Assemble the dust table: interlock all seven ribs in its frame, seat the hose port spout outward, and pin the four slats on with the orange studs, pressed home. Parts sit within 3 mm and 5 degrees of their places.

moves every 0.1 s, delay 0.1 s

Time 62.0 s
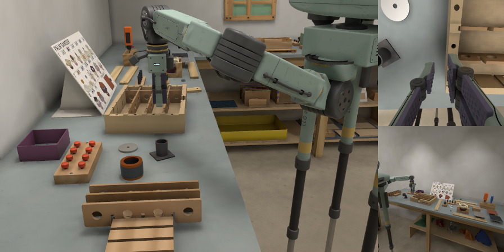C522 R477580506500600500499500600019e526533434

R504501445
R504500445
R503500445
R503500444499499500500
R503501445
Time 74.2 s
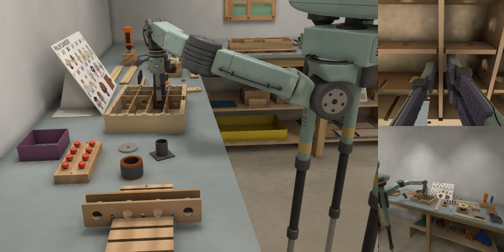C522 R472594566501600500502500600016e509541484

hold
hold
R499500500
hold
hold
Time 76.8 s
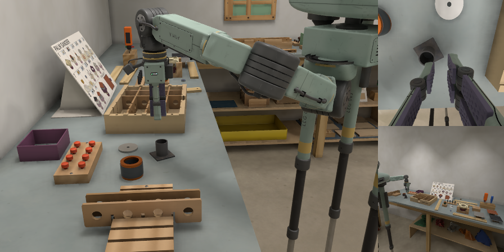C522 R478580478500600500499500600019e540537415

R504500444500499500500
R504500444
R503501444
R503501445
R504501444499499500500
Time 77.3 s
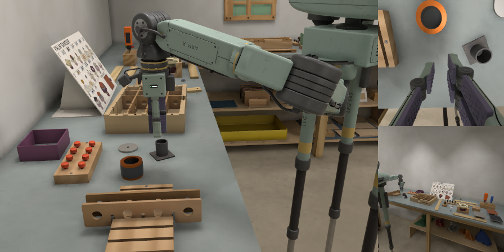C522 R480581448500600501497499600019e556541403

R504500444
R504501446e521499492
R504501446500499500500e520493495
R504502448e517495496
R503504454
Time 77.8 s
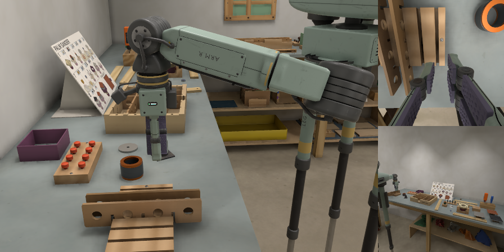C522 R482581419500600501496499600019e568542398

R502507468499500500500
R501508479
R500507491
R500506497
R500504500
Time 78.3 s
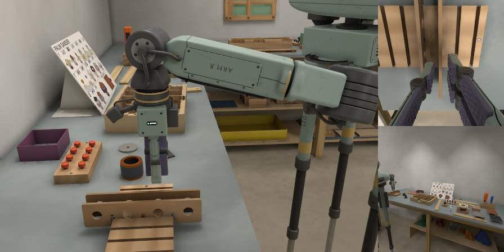C522 R483584403500600501496500600019e571544396

R500503501
hold
hold
hold
R500507500
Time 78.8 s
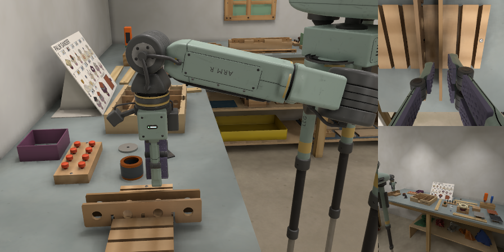C522 R483586403500600500496500600019e571544396

R500514500
R500517500
R500516500
R500514500
R500509500
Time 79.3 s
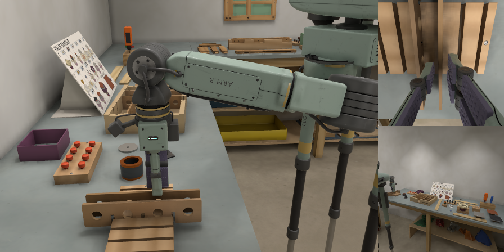C522 R483592403500600500496500600019e572547395

R500505499
R500503499
R500502500
hold
hold
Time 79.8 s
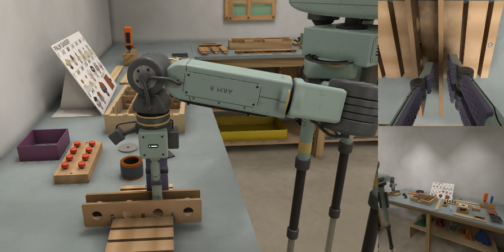C522 R483595403500600500496500600019e572549395

R500500500500500500481
hold
hold
hold
hold
hold
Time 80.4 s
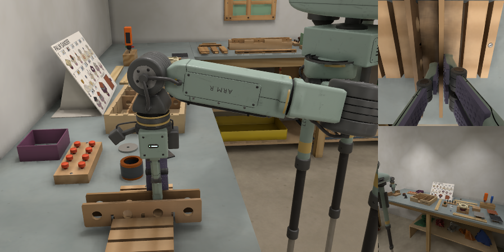C522 R483595403500600500496500600006e572549395

hold
hold
hold
hold
R500489500
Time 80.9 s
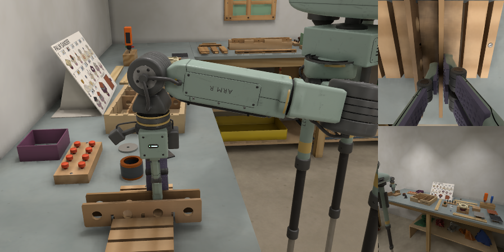C522 R483595403500600500496500600005e572549395

R500476500
R500460500
R499453504
R498457520
R497469538
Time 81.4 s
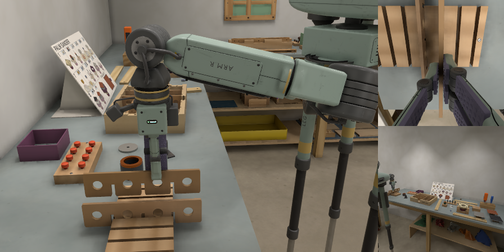C522 R483580403500600500496500600005e571542397

R496484549
R495492554500501500500
R495498555
R495499555
R495500556501501500500
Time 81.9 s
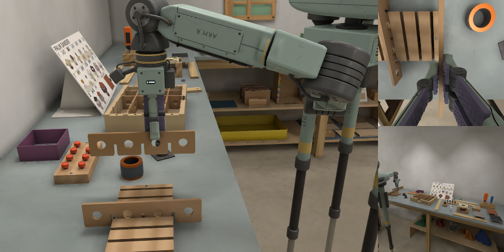C522 R481571428500600499496501600005e564534402

R496500555
R496500554
R495500554501501500500
R495500555e473496519
R495500555e472496521
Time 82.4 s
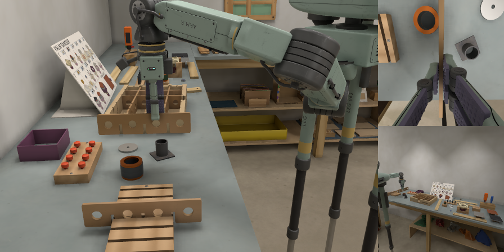C522 R479571458500600500498500600005e553530410

R495500556500501500500e471497523
R496500555e467506524
R496500554e467508526
R495500554501501500500
R495499555
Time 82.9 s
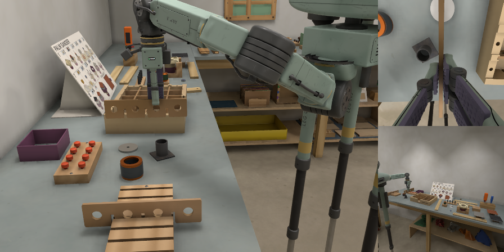C522 R476572487501600499499501600005e536531423

R496499556500501501500
R495500555
R495500555
R496500554501501500500
R496501554
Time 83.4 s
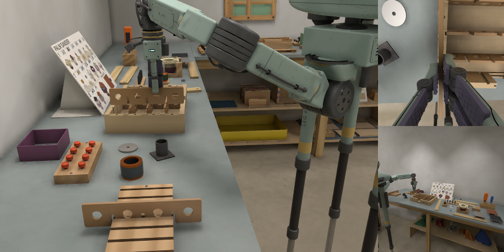C522 R474571517501600499500501600005e523528444

R496504551501501501500
R496506545
R497509531500501501500
R498510518
R499509508
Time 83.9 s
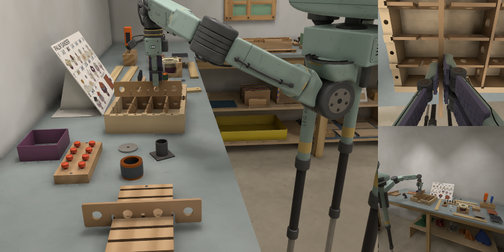C522 R472574541500600499502501600005e515529464

R500506502
R500504500
R499503499
hold
hold
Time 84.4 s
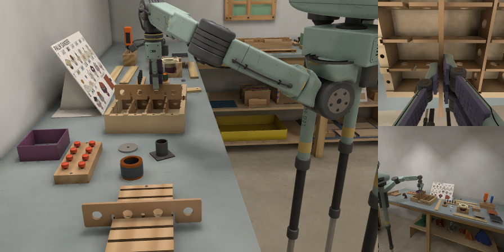C522 R471577543500600500502500600005e514531465

hold
R500502500500500501500
R500504500500500502500
R501506500500500502500e498506496
R502507500501500503500e497509494
R502505500e496510495
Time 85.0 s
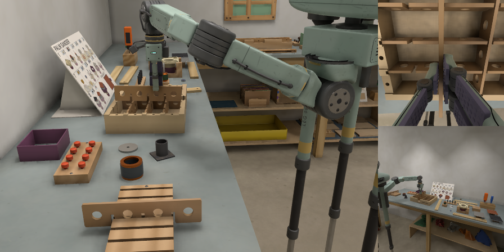C522 R471579543498600500502500600005e514532464

R503502500e496509498
R502502500500500499500
R500503500499500498500
R500504500499500497500
R500505500
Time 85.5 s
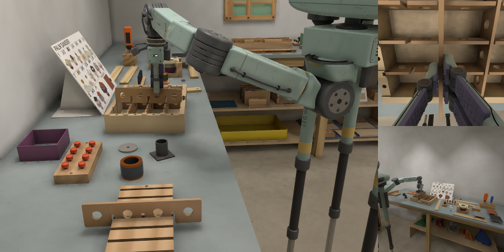C522 R472581543497600500502500600005e512536463

R500506500500500498500
R499505500500500498500
hold
hold
hold
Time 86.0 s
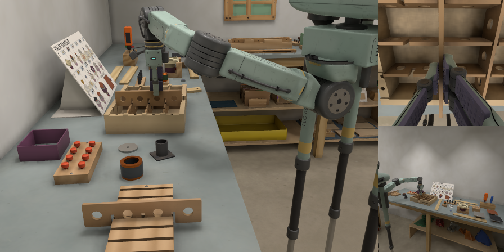C522 R471583543500600500502500600005e512537464

R500504500
R500509500
R500515500
R500519500
R500519500
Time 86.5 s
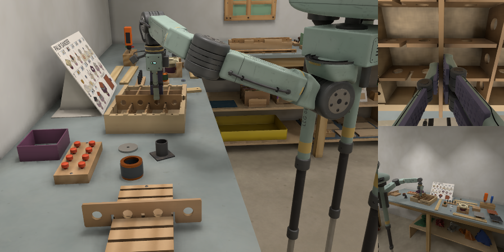C522 R471588543500600500502500600005e511539463

R500516500
R500511500
R500507500
R500504500
hold
